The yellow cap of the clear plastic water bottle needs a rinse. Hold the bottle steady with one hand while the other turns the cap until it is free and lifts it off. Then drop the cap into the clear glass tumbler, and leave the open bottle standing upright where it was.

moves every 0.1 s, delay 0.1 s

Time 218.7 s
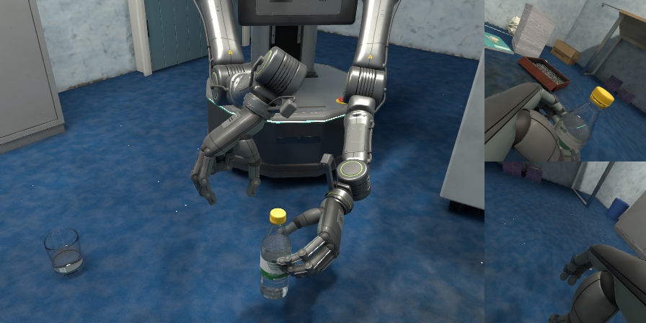C530 R499615412506599488401504484060t518517648i528594649m507595649r488548579l475547571e498588501 L521649408411542481479500598050t517476648i524409649m505409648r485413644l468410630e585601521

R547492483507503504500 L506498501
R545493488507504503500
R540493494506505503500
R534494499505505502500
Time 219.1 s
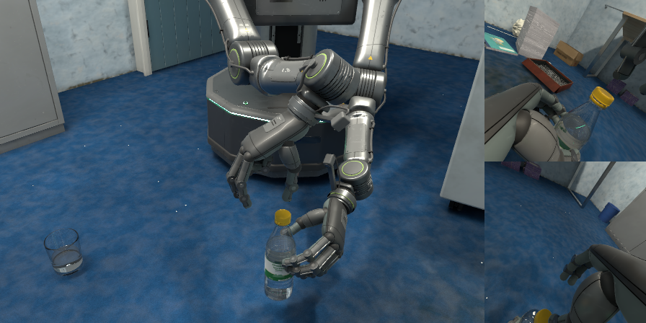C530 R515613407501600497401500489060t518517648i528594649m507595649r488548579l475547571e509570491 L522649408411542480478500597050t517476648i524409649m505409648r485413644l468410630e585602522

R522496502504504501500
R512497502
hold
hold
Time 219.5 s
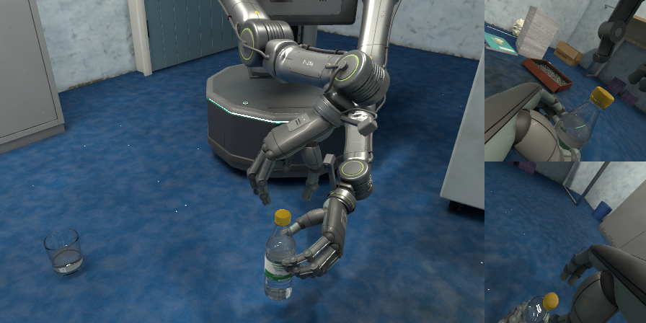C530 R521612408499600501400499493060t518517648i528594649m507595649r488548579l475547571e514562488 L522649408411542480478500597050t517476648i524409649m505409648r485413644l468410630e585602522

hold
hold
R499499501
hold
R499498502
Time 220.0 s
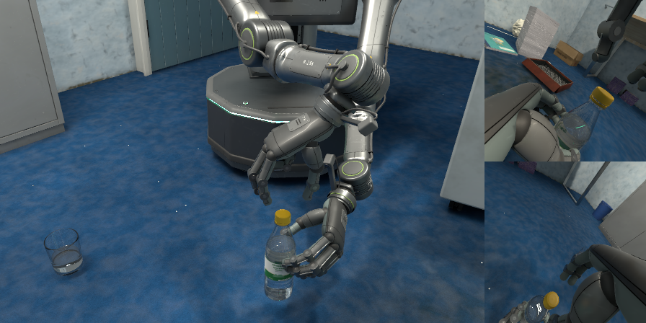C530 R521612408500600500400500493060t518517648i528594649m507595649r488548579l475547571e513562488 L522649408411542480478500597050t517476648i524409649m505409648r485413644l468410630e585602522

L500497501
R499498502
Lt504470492r499504500
hold
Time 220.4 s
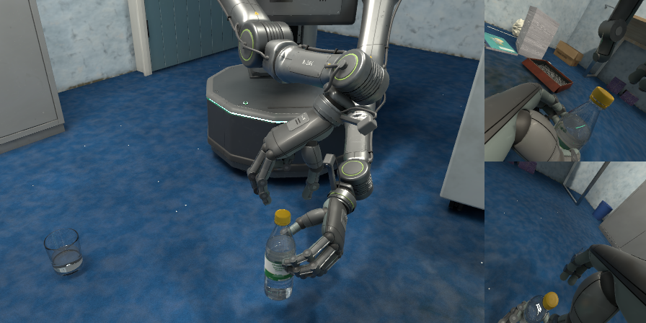C530 R520612408500600500400500493060t518517648i528594649m507595649r488548579l475547571e513563489 L522649408411542480478500597050t518476648i524409649m505409648r485413644l468410630e585602522

hold
R498509499t500502500i500498500m500498500
R497520498t500505500i500495500m500495500
R497526498499499500500 L501497501
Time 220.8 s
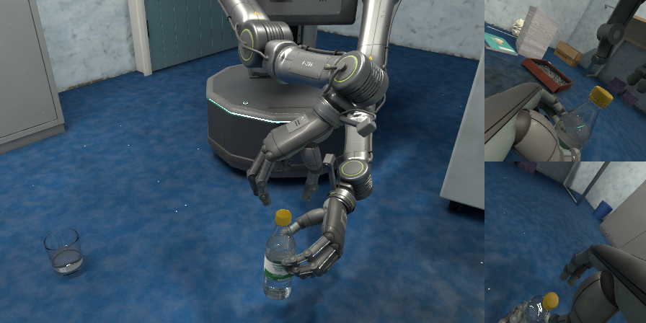C530 R520615407500600501400500493056t518519648i528592649m507593649r488548579l475547571e513562488 L522649408411542480478500597049t518476648i524409649m505409648r484414645l468410630e585602522

R499524499t500505500i500495500m500495500
R500518501t500504500i500495500m500495500
R500512501i500495500m500495500 L500497501
R499506501t500503500i500495500m500495500
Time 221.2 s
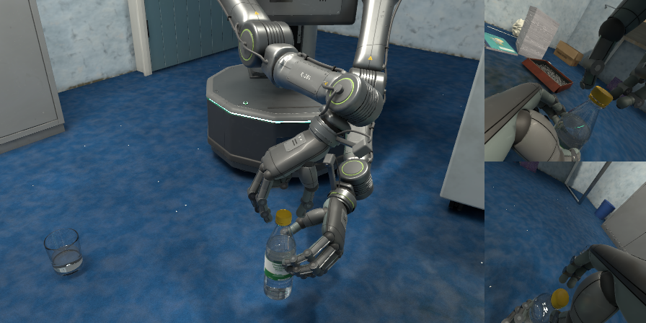C530 R520623407500600500400500492044t518524648i528586649m507587649r488548579l475547571e513563489 L522649408411542480478500597049t518476648i524409649m504409648r484414645l468410630e585602523

Rt500504500i500495500m500495500
Ri500495500m500495500
Rt499504500i500495500m500495500
Rt499504500i500495500m500495500
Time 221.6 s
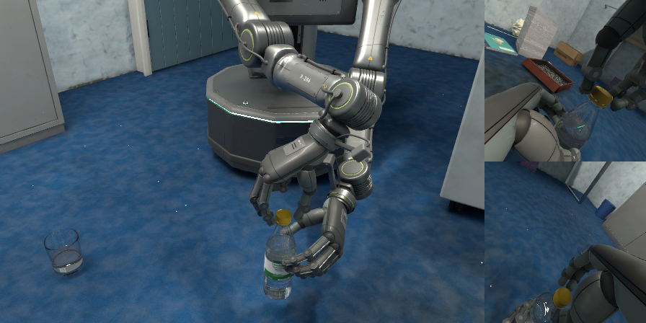C530 R520624407500600500400500492035t518528648i528580649m507580649r488548579l475547571e513563489 L522649408411542480478500597049t518476648i524409649m504409648r484414645l468410630e585602523

Rt500504500i500495500m500495500
Rt500504500i500495500m500495500
Rt500505500i500495500m500495500
Rt500500499i500495500m501500500
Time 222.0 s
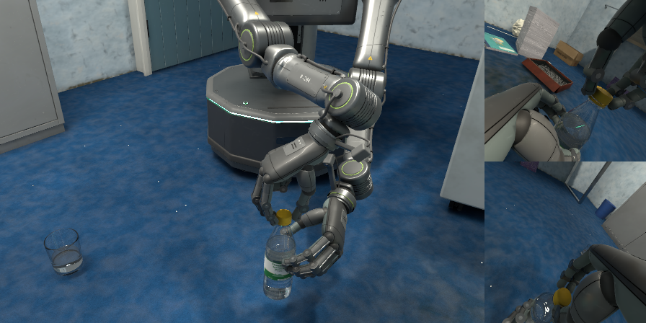C530 R519624407500600500400500492026t518531648i528574649m507575649r488548579l475547571e513563489 L522649408411542480478500597049t518476648i524409649m504409648r484414645l468410630e585602523

Rt500506499i500497499m500497499r500500499
Rt502519495i499492497m500492496r500500497l500500497
Rt503531490i498488495m499487494r500500496 Lt502470492i501518497m501508498r501502499
Rt503532489i497485495m499486494l501500497
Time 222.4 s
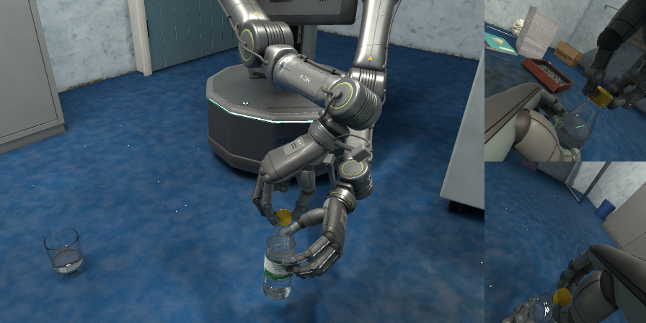C530 R519624407500600500400500492023t518533648i529573649m508575649r488548577l475547569e513563489 L522649408411542480478500597049t518476648i524409649m505409648r484414645l468410630e585602523

Rt503532489i497484495m499485494r500500496l501501497
Rt503531489i497484494l501501497 Lr500505499
Rm499484493r500500497
Rr500501497l500500497
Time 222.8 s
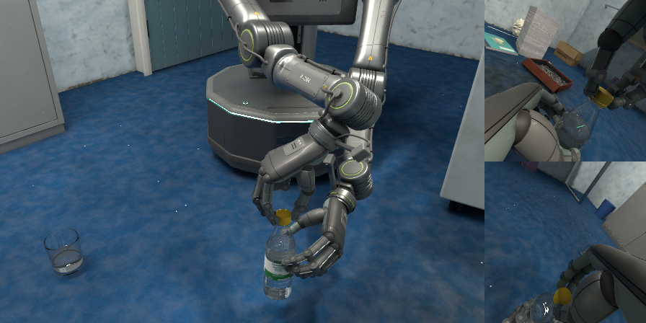C530 R519624407500600500400500492022t518534648i528573649m507574649r488548573l475548565e513563489 L522649408411542480478500597049t518476648i525409649m505409648r485413644l468410630e585602523

R501498501
Rr500501497l500500497
Rr500501497l500501498
R500498502
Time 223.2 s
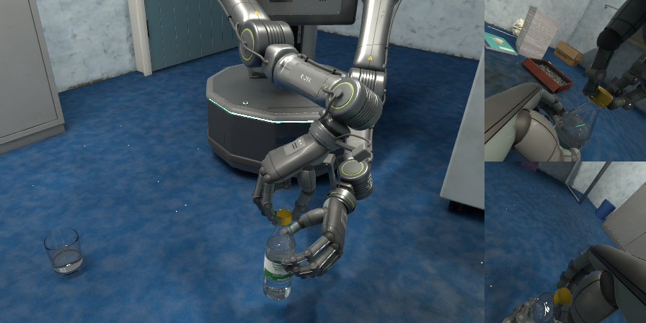C530 R520624407500600500400500492022t518534648i528573649m506574649r488549569l475548562e514562489 L522649408411542480478500597049t518476648i525409649m505409649r485414644l468410630e585602523

hold
Rr499501498l500501499
hold
R500498501t504534488i498483494m500484493r499502499
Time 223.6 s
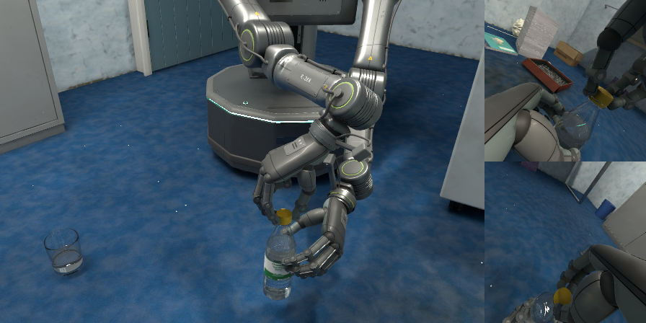C530 R520624407500600500400500492022t518534648i528573649m506574649r488550567l474550561e513563489 L522649408411542480478500597049t518476648i525409649m505409648r485414644l468410630e585602523

R500498501500499500500t504534487m500483493r500502499
R500498500500494499500i497482494
R500498500500486499500
R500499501500478500500i496482493m500483492
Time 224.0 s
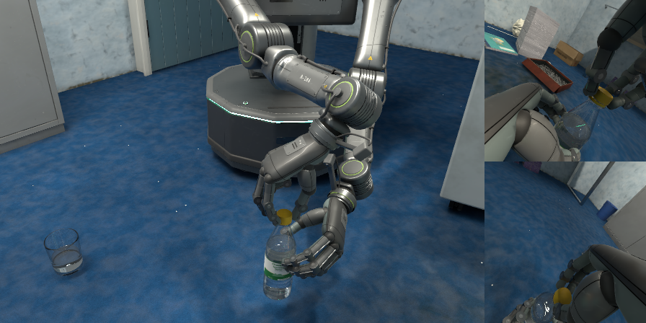C530 R520624407500600500402500482021t520534648i528573649m506574649r488551567l474550561e513566490 L522649408411542480477500597049t518476648i525409649m505409648r485414644l468410630e585602523

R501499501500473500500
R500498501500471500500
R500498501500472500500t498534487
R500498501499475500500t495534487m500487494 Lr501503500
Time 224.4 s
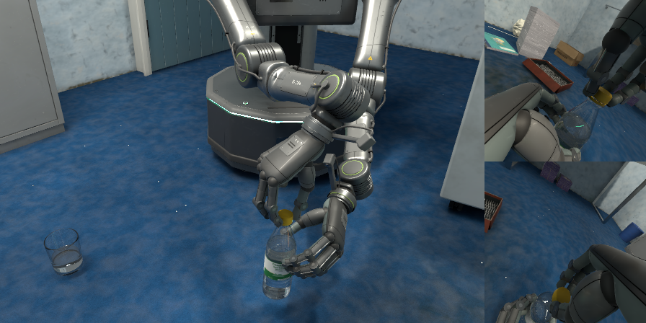C530 R520624407500600501411500454020t526534648i528574649m507571648r488551567l474550561e510580499 L522649408411542479477500597049t519476648i525409649m505409648r485415644l468410630e585602523

R501499501499477500500
R501499501499479500500t490534487 Lt499470492m500508498r501501500
R501499501500480500500 L500497501499501499500
R500498501500482500500t487534487
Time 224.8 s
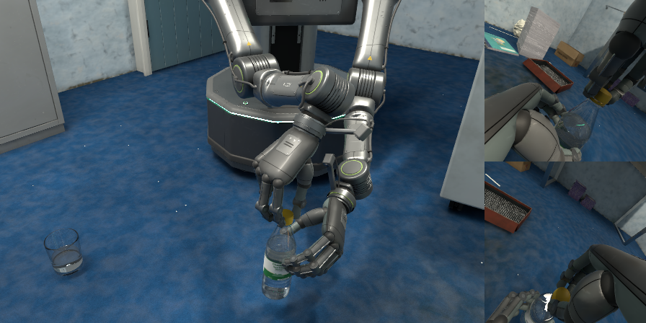C530 R520624407500600500426500432019t529535648i528573649m506571648r488551567l474550561e508588504 L522649408412542479477500597049t519476648i525409649m505409648r485414645l468410630e585602523

hold
Rt484533486
R500498501500497499500
Rt483533486
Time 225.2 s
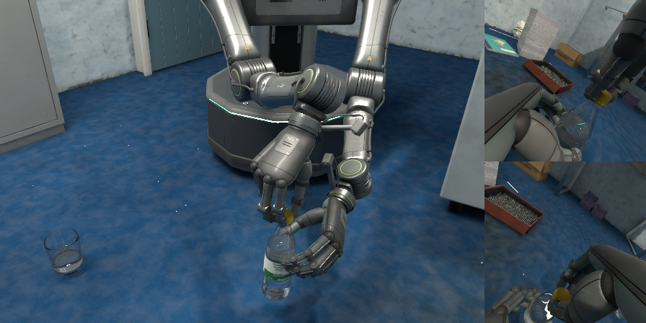C530 R520624407500600500433500426019t528535648i528573649m506571648r488551567l474550561e507590505 L522649408412542478476501597049t519476648i525409649m505409648r485415644l468410630e585602523

hold
Rt481533486m501488495
R500498501500496500500
R500499501500493500500
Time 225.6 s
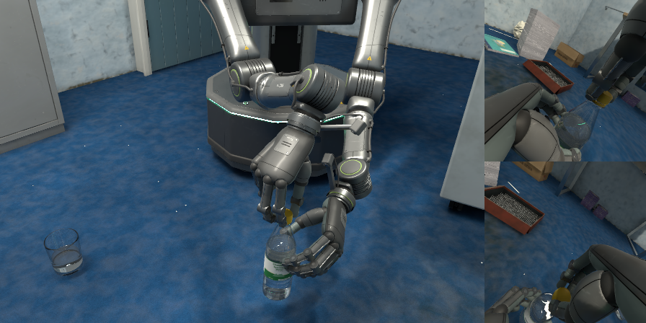C530 R520624407500600500435500424021t515535647i528571649m508577650r488551567l474550561e507590506 L522649408412542478477501597049t517476648i525410649m505409648r485414644l468410630e585603523

R500499501500490500500t486533486i498483494m500484493
R500498501500489500500t502530489i498488496m498478491 Lr500505499
Rt510529490m498477490
Rt514529491i498493497
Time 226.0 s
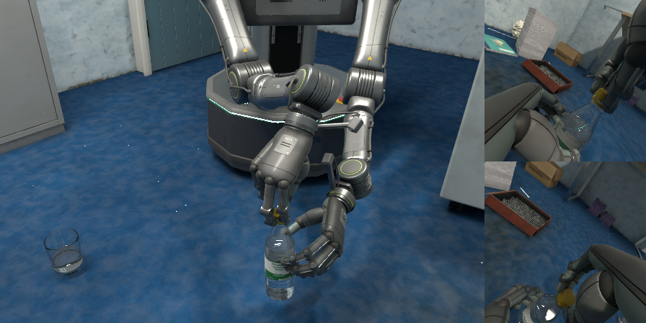C530 R520624407499600499443499418018t503537646i528566648m508578650r488551567l474550561e506592508 L522649408412543479478501597049t516477648i526410649m505409648r485414644l468410630e585602523

Rt514530490m498477490
hold
Rt513532489i498490496
R500498500500498500500t512530489i498490496m499479491
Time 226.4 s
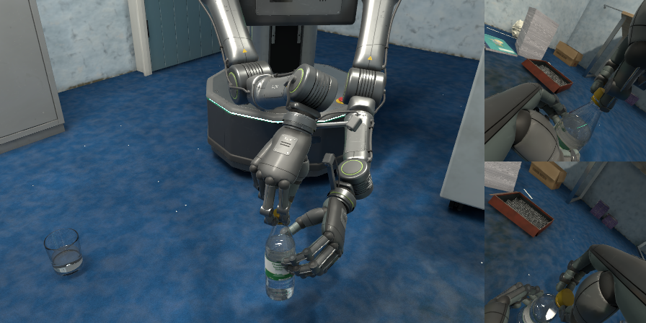C530 R520624407500600500443499418020t509535647i528569648m507577650r488551567l474550561e505593508 L522649408412543480478501597049t516477648i526410649m505409648r485413644l468410630e585602523

R500498500500489500500t510528491i498491497m499480492
R500498501500478499500t509527491i498492497m499481492
R500498501501465499500t508526492m499482493 Lt503469492i499517497
R499498501500455500500t506525492m500484493
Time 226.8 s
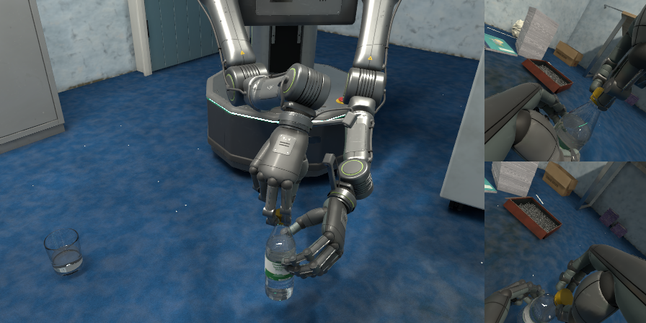C530 R520624407500600500464500407021t515534648i529570649m506576649r488551567l474550561e502596509 L522649408412542480478501597049t517476648i525410649m505409648r485414644l468410630e585602523

R500498501500449500500t504524492
R500498501500446499500t502524492
R500498501500445499500m500486494
R499498501500446499500
